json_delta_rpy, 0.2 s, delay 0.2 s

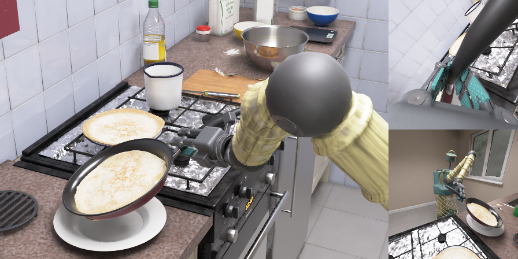R 398 -902 190, 29 -91 -30, -58 8 -81, 22. Camera 869 371 904, -32 -83 -45, -93 36 1

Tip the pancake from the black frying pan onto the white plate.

{"arm": {"position": {"x": 10.4, "y": 7.7, "z": 1.0}, "rotation": {"roll": -0.3, "pitch": 1.6, "yaw": 0.0}, "grip": 0.00}}
